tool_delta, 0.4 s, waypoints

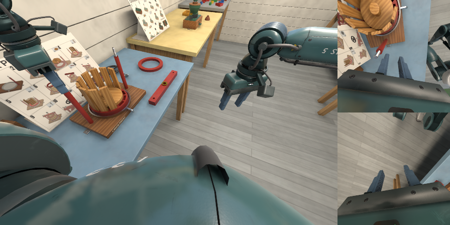R 219 321 299, -1 100 0, -97 -1 -26, 54. L -326 240 298, 0 100 1, 66 0 -75, 26. Base. Head 14 51. Camera 1220, 0 77 63, 100 0 0

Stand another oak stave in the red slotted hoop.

R500500500500500500500 L382508508499499486500 B500500500 E500500
